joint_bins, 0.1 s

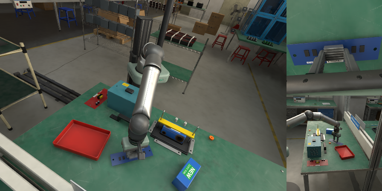R joints 22 65 -10 54 10 61 -28, 661 -309 23, 1 1 -100, -6 -100 -1, 39. Torso joints 511. Base. Camera 949 -491 662, -67 39 -63, 37 91 17

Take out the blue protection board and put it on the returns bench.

128 129 128 127 128 128 128 0 128 128 128 128
